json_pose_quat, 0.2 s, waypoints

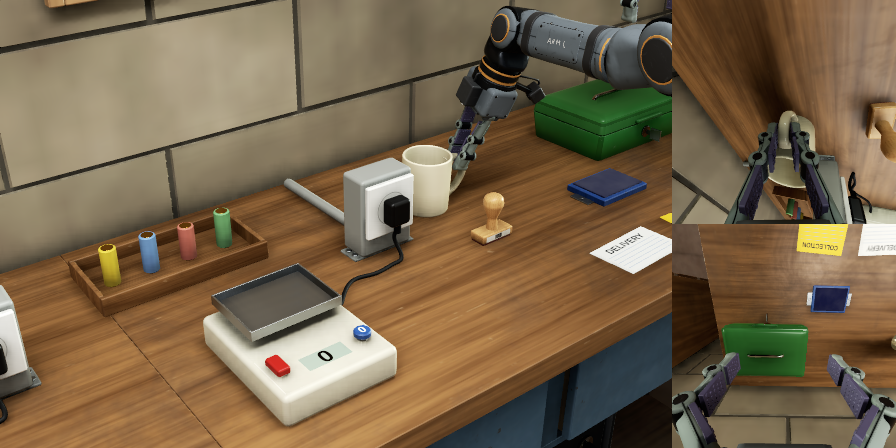R 642 -217 1140, 0 0 -100, 0 100 0, 106. L 704 151 963, 30 18 -93, -94 24 -26, 15. Camera -239 1040 1538, 73 -49 -48, -57 -82 -2
{"right": {"position": [0.642, -0.217, 1.140], "rotation": [0.001, 0.000, -1.000, 0.000], "gripper": 0.106}, "left": {"position": [0.704, 0.151, 0.963], "rotation": [0.179, -0.617, 0.766, -0.024], "gripper": 0.015}}

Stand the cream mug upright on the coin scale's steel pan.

{"right": {"position": [0.642, -0.217, 1.141], "rotation": [0.000, -0.001, -1.000, 0.000]}, "left": {"position": [0.702, 0.151, 0.962], "rotation": [0.177, -0.610, 0.772, -0.021], "gripper": 0.000}}
